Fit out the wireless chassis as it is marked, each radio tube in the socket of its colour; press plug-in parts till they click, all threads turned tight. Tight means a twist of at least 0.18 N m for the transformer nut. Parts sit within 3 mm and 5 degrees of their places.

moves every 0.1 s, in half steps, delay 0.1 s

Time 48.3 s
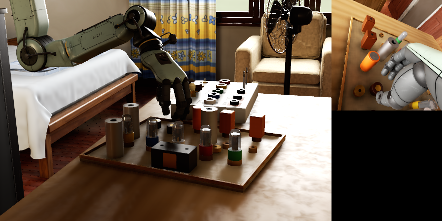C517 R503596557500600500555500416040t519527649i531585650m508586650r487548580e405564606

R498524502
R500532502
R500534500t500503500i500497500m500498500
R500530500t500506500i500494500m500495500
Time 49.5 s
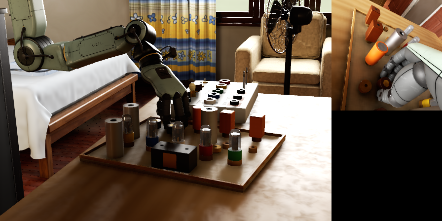C517 R503606558500600500555500416026t519533648i531577650m508578649r487548579e402564606

R500482500i499490497m500492497r500500496
R500464502i498489497r500500497
R502446508t502518495m499492497r500500497
R505434517r500501497
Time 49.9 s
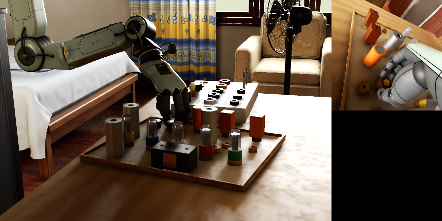C517 R503602558500600500555500416023t519535648i531576650m508577649r487548574e403564606

R511426535500492500500t502520494m500491497r500501497
R516426550500482500500r500501497
R519438564500472502500r500501497
R521452573500468502500
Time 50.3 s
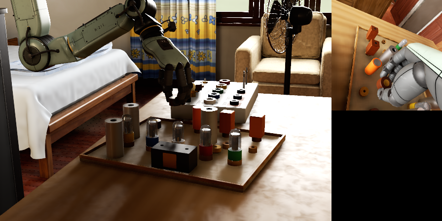C517 R505586565501600499560499420023t519535648i531576650m508577649r487549570e407564606

R521466577502466500500
R521476577502464500500i498489497r500502499
R521486575502464502500
R521490575502466502500
